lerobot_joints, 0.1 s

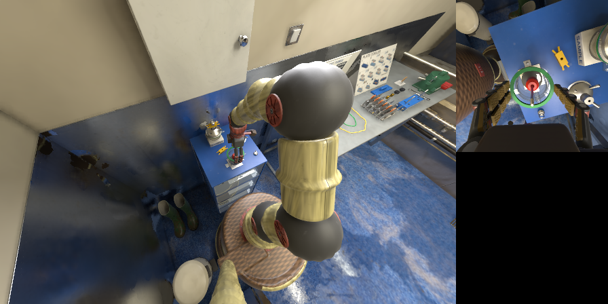R joints 12 -10 40 113 0 37 -87, 418 -83 117, 0 0 -100, 97 -26 0, 101. Torso joints 258. Camera 37 159 854, 47 -24 -85, -45 -89 0
{"j1.pos": 12.3, "j2.pos": -9.8, "j3.pos": 40.0, "j4.pos": 112.9, "j5.pos": 0.0, "j6.pos": 36.5, "j7.pos": -87.2, "grip.pos": 76, "t1.pos": 257.6}

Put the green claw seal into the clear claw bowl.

{"j1.pos": 12.2, "j2.pos": -9.6, "j3.pos": 40.3, "j4.pos": 112.9, "j5.pos": 0.0, "j6.pos": 36.0, "j7.pos": -87.1, "grip.pos": 73, "t1.pos": 257.7}
